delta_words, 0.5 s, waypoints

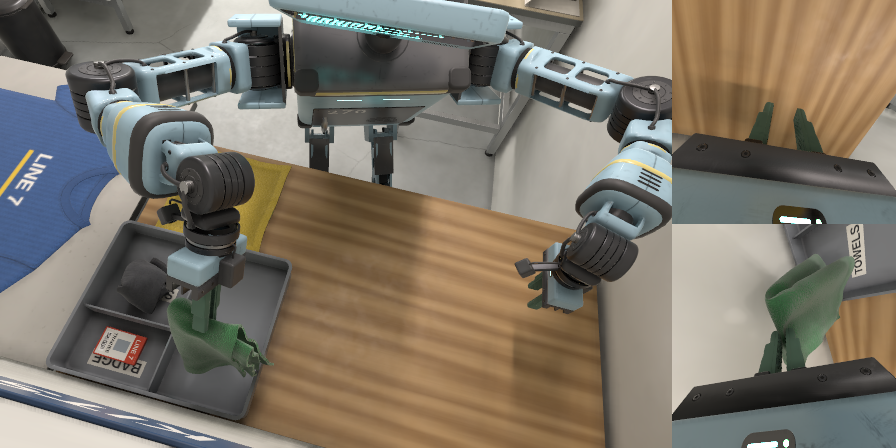R -159 589 149, -16 77 -61, 35 62 70, 8. L 430 765 250, -1 100 -1, 25 1 97, 30. Base. Camera 1698, 4 89 46, 100 -5 0

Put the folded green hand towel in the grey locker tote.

R left 55 down 1 near 22 tipnear 1 ccw 7 tipleft 7 close 3 L right 0 tipaway 0 B499500500
